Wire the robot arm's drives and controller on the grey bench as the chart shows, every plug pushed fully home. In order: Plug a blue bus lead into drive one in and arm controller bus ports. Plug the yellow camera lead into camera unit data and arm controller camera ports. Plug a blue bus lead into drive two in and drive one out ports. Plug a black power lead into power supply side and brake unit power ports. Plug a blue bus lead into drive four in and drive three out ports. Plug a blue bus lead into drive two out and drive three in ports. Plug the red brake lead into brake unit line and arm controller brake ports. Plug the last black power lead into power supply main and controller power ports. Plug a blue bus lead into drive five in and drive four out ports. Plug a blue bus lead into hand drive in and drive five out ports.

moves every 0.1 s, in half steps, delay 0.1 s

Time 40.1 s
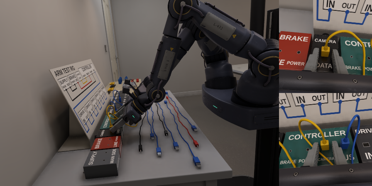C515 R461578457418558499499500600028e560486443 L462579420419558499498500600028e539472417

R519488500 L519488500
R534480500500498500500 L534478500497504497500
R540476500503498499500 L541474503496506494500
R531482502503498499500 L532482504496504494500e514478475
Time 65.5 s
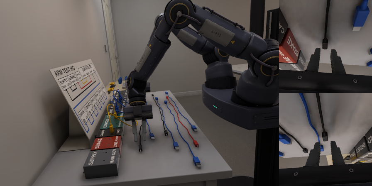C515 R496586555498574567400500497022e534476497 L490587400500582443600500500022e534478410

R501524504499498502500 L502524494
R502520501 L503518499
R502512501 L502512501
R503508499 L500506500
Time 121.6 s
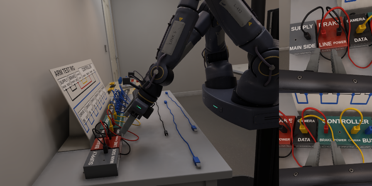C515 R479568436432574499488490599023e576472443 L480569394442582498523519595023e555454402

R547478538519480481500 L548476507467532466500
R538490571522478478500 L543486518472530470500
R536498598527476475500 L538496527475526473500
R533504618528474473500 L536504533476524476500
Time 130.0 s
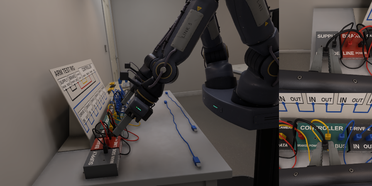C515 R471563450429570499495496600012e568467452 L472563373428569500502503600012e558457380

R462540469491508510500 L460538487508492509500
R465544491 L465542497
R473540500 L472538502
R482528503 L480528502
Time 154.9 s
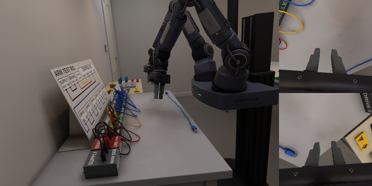C515 R517568583486592536414471542024e564447550 L521568468486594468580529552024e557453445

R574504492531468468500 L583502399465534464500e504502476
R575502490531470468500 L581502398465534464500e501504484
R572502492531470470500 L578502401465534466500
R568506492530472472500 L574506406467532466500
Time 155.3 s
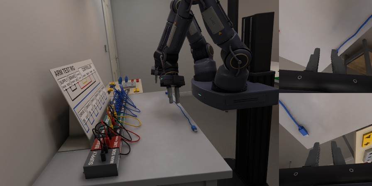C515 R532569581496584554402485515024e565449534 L538569447499586448596516524024e558453441

R554518494524476476500 L561516423473524472500
R542534495519482481500 L546532441480518479500
R524548497509490490500 L524548472489510490500
R513556500 L509556490495504496500
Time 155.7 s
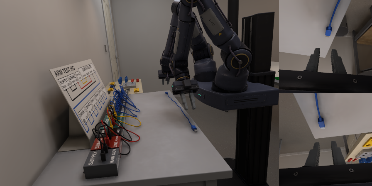C515 R542574580498574567400499498024e561459518 L549574433504575434600501507024e550459443

R506548502 L503546499
R502534501 L502532501500500500500
L504516501
hold
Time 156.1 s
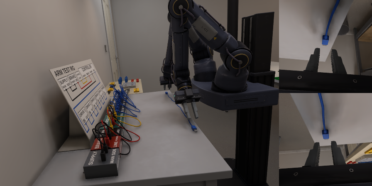C515 R543583580498574567400500498024e556468511 L549583432504574433600500506024e543466446

R502500501
hold
hold
hold
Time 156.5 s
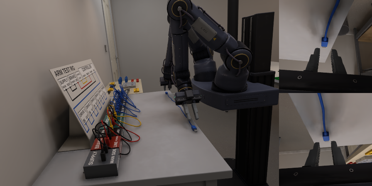C515 R543583580498574567400499498024e556468511 L549583432504574433600500506024e543465446

R499500502 L499498502
L499498504
hold
R500498500
hold
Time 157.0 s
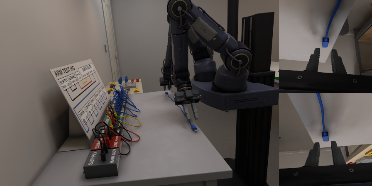C515 R543583580498574567400499498024e556468511 L549583433504574433600500506024e543465446

hold
R501504509501500498500 L502504492
R503510518 L502510486500502500500
R503520524 L502520480
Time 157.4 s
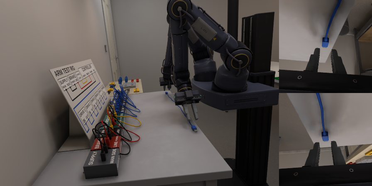C515 R542584582499574567400500498024e554470511 L549584431503574433600500505024e542466446

R503526524500498500500 L502528482500502500500
R501528517 L502530486
R501526509 L502528494
R501518503 L502518501
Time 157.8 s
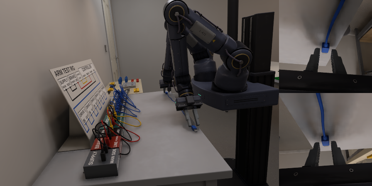C515 R542590585498574567400501497024e550479506 L549590428503574433600500504024e538472446

R502514501 L502512501
L502506501
hold
R502502501498500499476 L502502501500500500476
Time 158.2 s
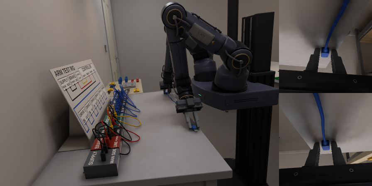C515 R542591585498574567400500497024e550482504 L549591428503574433600500504024e537473447

hold
hold
hold
hold
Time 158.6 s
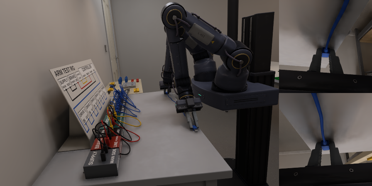C515 R542591585498574567400500497015e550482505 L549591428503574433600500504015e537473447

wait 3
R497496501497502501500 L496496507501498503500
R492488504497504503500 L490486518503498503500
R482472505494506504500 L481472534504496506500
R475462505494506506500 L475460546506494506500
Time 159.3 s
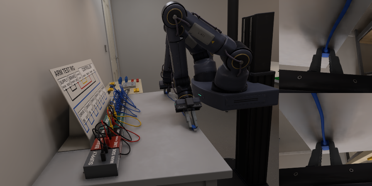C515 R541590586498575566400499499015e549476510 L547590430503575434600501505015e539470447

R468456507491508508500 L467454557508492509500
R466456508490510511500 L463454562511490512500
R462458509484518518500 L458458571515484518500
R455462509477524524500 L453462581522478522500
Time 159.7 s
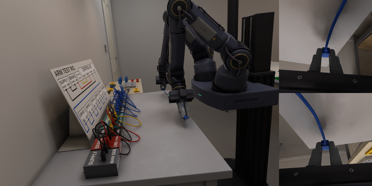C515 R534581587497579561400493505015e553461527 L540581442501579439599508512015e547462447

R451466509470530528500 L446466590527472528500
R445470508467532531500 L443468593530470531500e521482494
R443470507466536535500 L439468598531468533500e517486499
R443470507466536535500 L440468596531468533500e515488505
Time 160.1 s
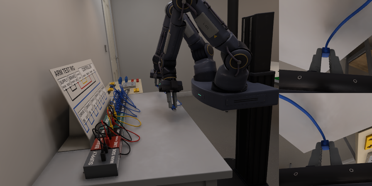C515 R524574589491590544408477530015e559450550 L529574461495589455591523534015e551457447

R443468507466534535500 L440468596531468533500
R443466507464534535500 L439466598531468533500
R441466506464536535500 L437466597533468536500
R441468508464536535500 L438468596531470535500
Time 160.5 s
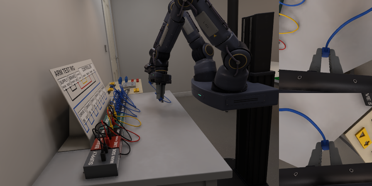C515 R512568590477594524426467559015e567446568 L516567481481594473574532560015e554455451

R441470508466534533500 L436470595531470533500
R442474511469530532500 L437474597530470531500
R440482510472528529500 L435482599530472531500
R439488512472528527500 L434490601528474530500e482518562
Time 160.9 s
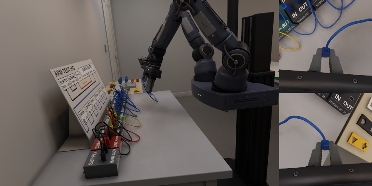C515 R499563592460591510450469581015e571448580 L503562501464592487551531580015e553456460

R439494512473526525500 L435494599528474530500e482524570
R437494511475526526500 L432496600528472530500e486530577
R437494513474526527500 L431496602528472530500e489534585
R437494511475526526500 L431494602526474529500e491540587
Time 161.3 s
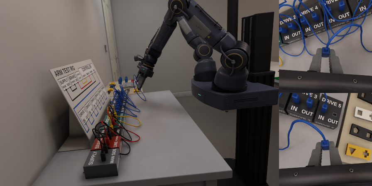C515 R486562595445584502472479594015e568453590 L488561522447585496528522594015e550462475

R441494513475524526500 L433492598526474529500e493544588
R439496512475524526500 L433496598526474529500e495554589
R441502513478522522500 L435504584523476526500e493560582
R445512508482518517500 L441514567518482523500e491564568
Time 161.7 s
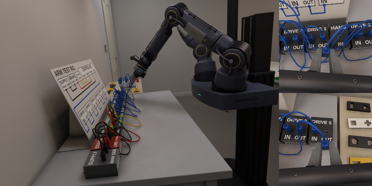C515 R473561598431573499492493599015e565461601 L474560543432574499507507600015e549472493

R453528502488510511500 L448528538512488514500
R460540500494506506500 L457540518506494508500
R467542498499502504500 L463544503
R473536498 L473538498501500503500
